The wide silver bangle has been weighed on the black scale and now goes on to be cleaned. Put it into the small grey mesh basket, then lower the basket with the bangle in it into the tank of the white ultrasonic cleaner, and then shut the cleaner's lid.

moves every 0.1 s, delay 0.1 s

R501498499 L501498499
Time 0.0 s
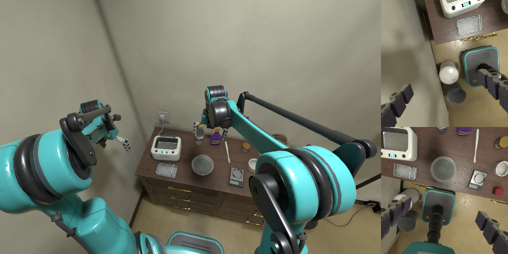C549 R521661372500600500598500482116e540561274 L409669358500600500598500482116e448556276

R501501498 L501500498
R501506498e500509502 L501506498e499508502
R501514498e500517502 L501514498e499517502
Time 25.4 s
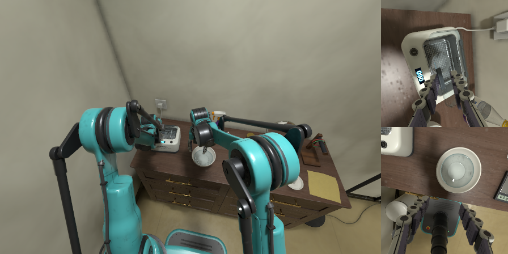C549 R507688371500600500598500482061e532570287 L453700405504585553507447585024e456572307

L500524490505500500500
L500517494503500500500
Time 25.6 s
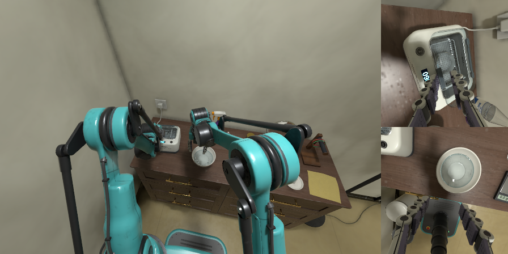C549 R507688371500600500598500482061e532570287 L453703404504584555507445583024e455574311

L501512496502500500500
hold
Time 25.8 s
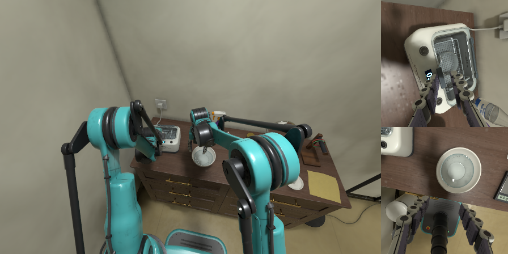C549 R507688371500600500598500482061e532570287 L453706403504582556507443582024e455576312

L501502498
hold
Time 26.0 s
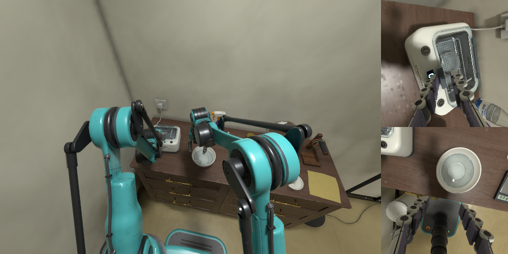C549 R507688371500600500598500482061e532570287 L453707403504582556507443582024e455577313

hold
hold
L500493494497500500500
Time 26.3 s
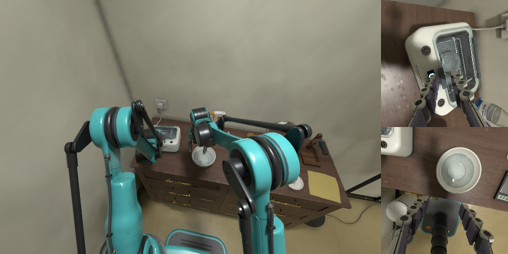C549 R507688371500600500598500482061e532570287 L453707403504583556507444582024e455577313

L500486488494500500500
L500474483490500501500
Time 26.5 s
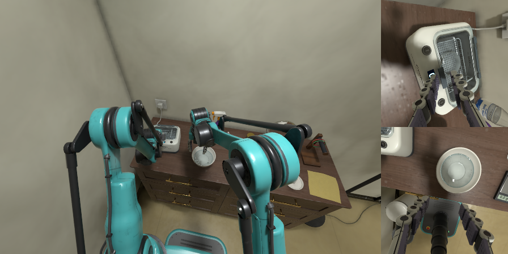C549 R507688371500600500598500482061e532570287 L453705401504585553507447585024e455575311

L500465481486500501500
L500458483484500502500
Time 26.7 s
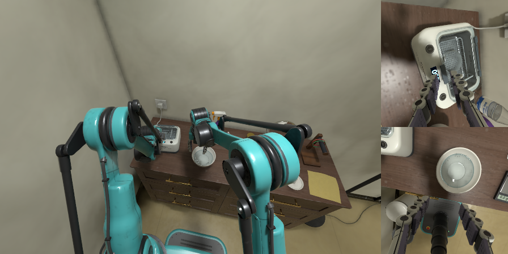C549 R507688371500600500598500482061e532570287 L453699398504589545507455589024e455571306

L500456486484500502540
L500462490487500501540
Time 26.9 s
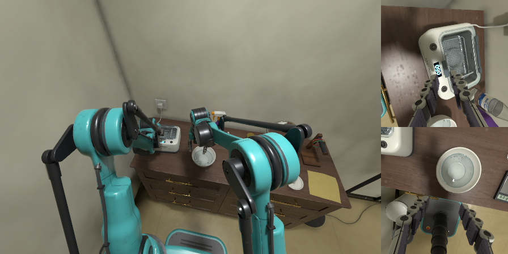C549 R507688371500600500598500482061e532570287 L453693397503592538507462592024e456566300

L500470493490500501540
L500482496494500501540
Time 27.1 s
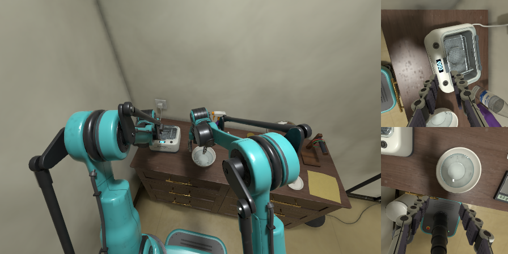C549 R507688371500600500598500482061e532570287 L453688395503595532508468594044e456564297

L500491498497500501540
L501497499500500500540
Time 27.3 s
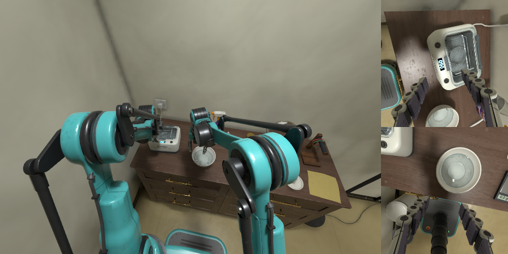C549 R507688371500600500598500482061e532570287 L453686395502596529508471595078e457564296

L501498500500500500538
hold
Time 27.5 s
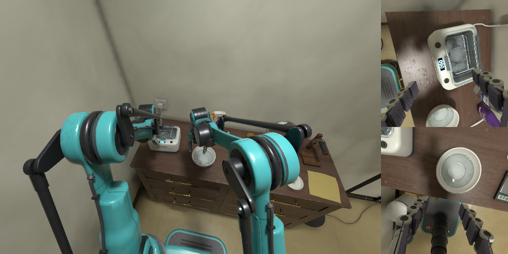C549 R507688371500600500598500482061e532570287 L453686395503596529508471595116e457564296

L500498499500500500500
hold
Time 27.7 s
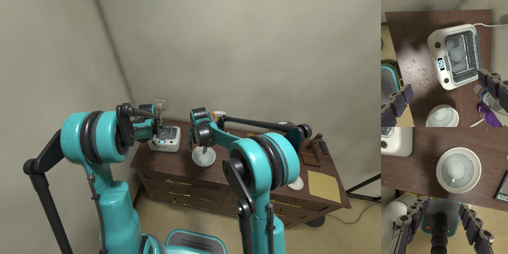C549 R507688371500600500598500482061e532570287 L453686395502596529508471595116e457564296

hold
hold
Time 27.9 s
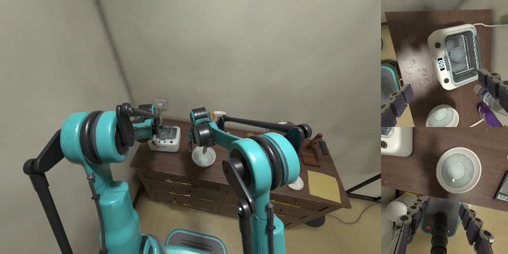C549 R507688371500600500598500482061e532570287 L453686395503596529508471595116e457564296

hold
hold
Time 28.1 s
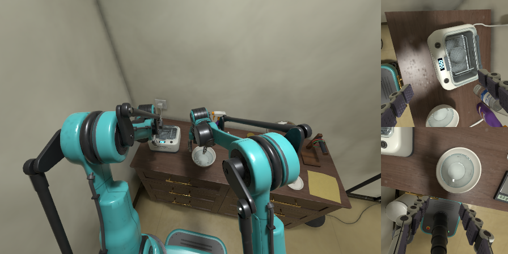C549 R507688371500600500598500482061e532570287 L453686395503596529508471595116e457564296

hold
hold
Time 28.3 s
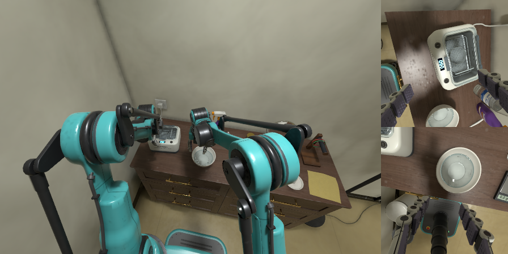C549 R507688371500600500598500482061e532570287 L453686395503596529508471595116e457564296

done
